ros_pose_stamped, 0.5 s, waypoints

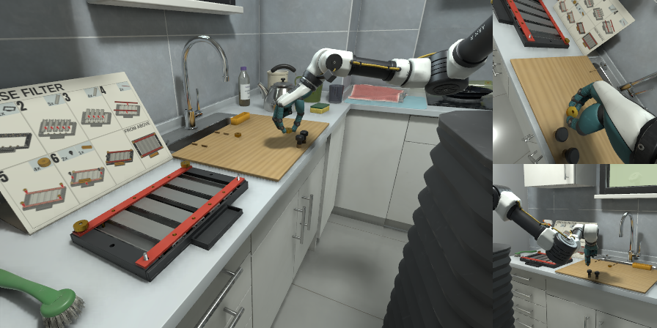R 454 -415 85, 0 0 -100, 94 35 0, 17, tips 15 31 124, 23 64 125, 6 63 124, -10 43 56, -22 42 51. Base. Camera 344 432 359, 26 -87 -43, -96 -28 -2
pose: {position: {x: 0.4539, y: -0.4155, z: 0.0852}, orientation: {x: -0.572, y: -0.820, z: 0.000, w: 0.000}}
gripper: {position: 0.0169}
thumb: {thumb_x: 0.0149, thumb_y: 0.0313, thumb_z: 0.1239}
index: {index_x: 0.0234, index_y: 0.0636, index_z: 0.1253}
middle: {middle_x: 0.0063, middle_y: 0.0629, middle_z: 0.1245}
ring: {ring_x: -0.0104, ring_y: 0.0426, ring_z: 0.0559}
little: {little_x: -0.0219, little_y: 0.0420, little_z: 0.0507}
base: {forward: 0.0000, left: 0.0000, turn_left: 0.000}

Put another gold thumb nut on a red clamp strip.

pose: {position: {x: 0.4416, y: -0.3755, z: 0.0858}, orientation: {x: -0.316, y: -0.949, z: 0.000, w: -0.001}}
gripper: {position: 0.0023}
thumb: {thumb_x: 0.0162, thumb_y: 0.0466, thumb_z: 0.1189}
index: {index_x: 0.0226, index_y: 0.0550, index_z: 0.1231}
middle: {middle_x: 0.0061, middle_y: 0.0561, middle_z: 0.1217}
ring: {ring_x: -0.0106, ring_y: 0.0429, ring_z: 0.0558}
little: {little_x: -0.0212, little_y: 0.0412, little_z: 0.0513}
base: {forward: -0.0001, left: 0.0000, turn_left: 0.000}
